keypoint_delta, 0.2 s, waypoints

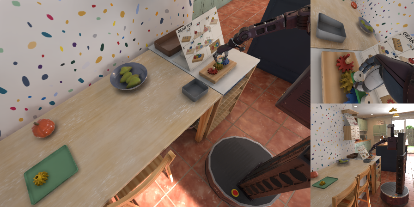R 360 710 845, 0 100 1, -98 0 18, 32, tips 13 17 105, 20 62 106, 5 61 105, -8 34 52, -18 34 47. Base. Camera 809, -9 81 59, 99 11 0

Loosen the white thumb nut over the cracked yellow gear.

R500500499500499483500499513t500501500i501501500m500500500r500500502l500500501 B500500500
